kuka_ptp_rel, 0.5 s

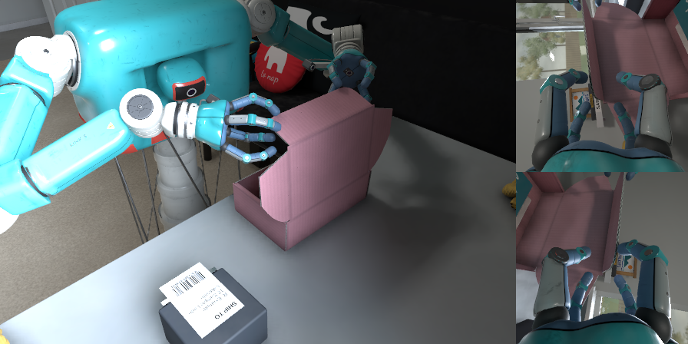R joints 55 51 -44 130 31 -42 91, 487 -45 233, 64 75 -18, 61 -35 71, 53, tips 0 -30 123, 37 0 122, 0 36 122, -30 0 123. L joints 29 51 -10 132 -119 45 -126, 481 167 236, 66 -73 -17, -59 -37 -72, 56, tips 0 35 123, 35 0 123, 0 -34 123, -36 0 123. Torso joints 361. Camera 926 -427 575, -63 50 -59, 64 77 -2

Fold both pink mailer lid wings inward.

R: PTP_REL {A1 13.21, A2 17.99, A3 -9.20, A4 -7.44, A5 48.64, A6 14.57, A7 -30.61}
R: GRIP(52.4)
R: SET_index({index_x -11.8, index_y 0.0, index_z 3.0})
R: SET_middle({middle_x 0.0, middle_y -2.9, middle_z 0.6})
L: PTP_REL {A1 3.77, A2 7.52, A3 6.28, A4 -4.76, A5 19.98, A6 10.14, A7 9.73}
L: GRIP(67.8)
L: SET_ring({ring_x 0.9, ring_y 0.0, ring_z -0.5})
SET_torso({t1 -2.0})
